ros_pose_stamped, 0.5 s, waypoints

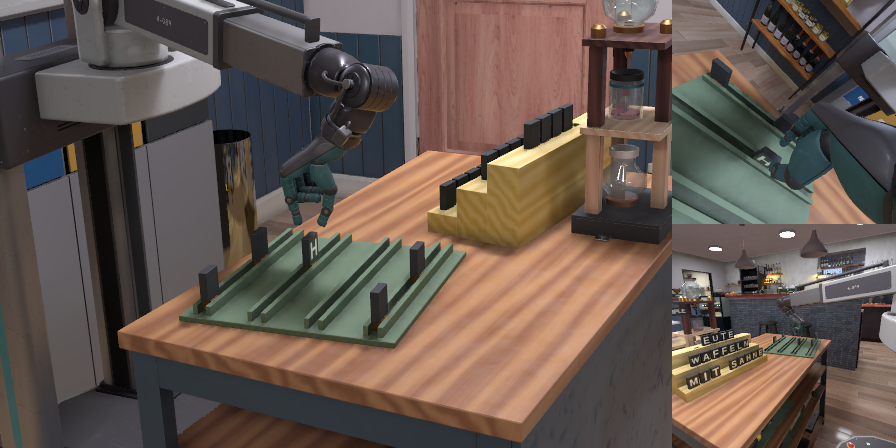R 559 -281 101, 6 0 -100, -100 -7 -5, 10, tips 15 27 122, 15 67 123, 6 36 87, -8 31 79, -18 32 71. Camera 1322 -1745 664, -42 85 -33, 90 42 -5
pose: {position: {x: 0.5587, y: -0.2807, z: 0.1009}, orientation: {x: -0.732, y: 0.681, z: -0.022, w: 0.017}}
gripper: {position: 0.0096}
thumb: {thumb_x: 0.0148, thumb_y: 0.0269, thumb_z: 0.1224}
index: {index_x: 0.0151, index_y: 0.0672, index_z: 0.1228}
middle: {middle_x: 0.0060, middle_y: 0.0360, middle_z: 0.0871}
ring: {ring_x: -0.0082, ring_y: 0.0311, ring_z: 0.0787}
little: {little_x: -0.0181, little_y: 0.0320, little_z: 0.0707}

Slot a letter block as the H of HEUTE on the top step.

pose: {position: {x: 0.5597, y: -0.2798, z: 0.0863}, orientation: {x: -0.732, y: 0.681, z: -0.022, w: 0.017}}
gripper: {position: 0.0035}
thumb: {thumb_x: 0.0148, thumb_y: 0.0329, thumb_z: 0.1224}
index: {index_x: 0.0152, index_y: 0.0632, index_z: 0.1228}
middle: {middle_x: 0.0060, middle_y: 0.0362, middle_z: 0.0876}
ring: {ring_x: -0.0083, ring_y: 0.0318, ring_z: 0.0777}
little: {little_x: -0.0176, little_y: 0.0325, little_z: 0.0709}
